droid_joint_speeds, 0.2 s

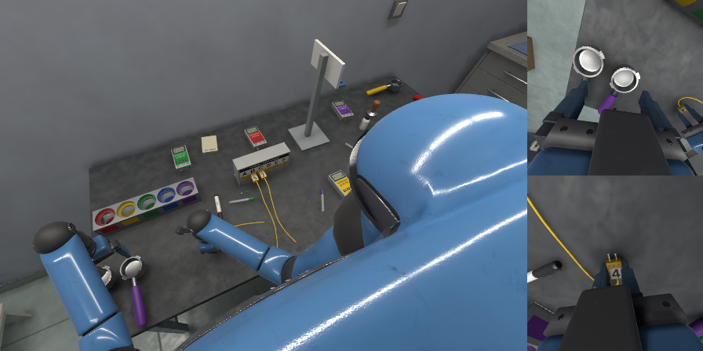R joints -22 2 90 0 -92 147, 423 -76 19, 0 0 -100, -82 57 0, 24. L joints -2 16 94 0 -110 2, 526 203 142, 0 0 -100, 0 -100 0, 94. Torso joints 804. Base. Camera 87 -45 879, 45 -36 -82, -62 -78 0

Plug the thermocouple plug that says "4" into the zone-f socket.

[0.01, -0.02, 0.50, 0.00, -0.47, -0.23, 1.00, 0.00, 0.00, 0.00, 0.00, 0.00, 0.00, 0.00, 0.000, 0.000, 0.000, 0.00]
